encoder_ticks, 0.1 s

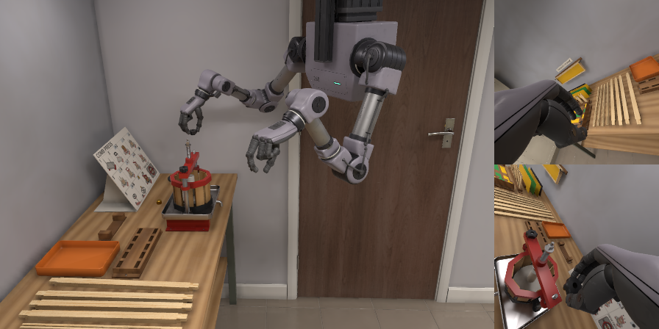R joints 2 44 125 38 -82 20, 469 -394 339, -1 -1 -100, 100 8 -1, 28, tips 14 25 124, 22 68 126, 5 67 125, -12 43 56, -28 40 50. L joints 15 2 132 -1 -92 -1, 508 288 410, 29 6 -95, -96 0 -29, 22, tips 15 -28 124, 22 -66 126, 5 -65 125, -11 -40 66, -27 -37 60. Torso joints 785. Base. Camera 985 1205 815, -40 -84 -36, -90 44 -3
2074,2554,3470,2477,1115,2273,28,14,25,124,22,68,126,5,67,125,-12,43,56,-28,40,50,2217,2072,3546,2035,996,2035,22,15,-28,124,22,-66,126,5,-65,125,-11,-40,66,-27,-37,60,785,0,0,2048

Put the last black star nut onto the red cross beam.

2059,2513,3441,2443,1137,2238,13,16,35,122,21,63,125,5,62,124,-12,43,56,-27,40,51,2217,2071,3547,2034,996,2034,22,15,-28,124,22,-66,126,5,-65,125,-11,-40,66,-27,-37,60,785,0,0,2048
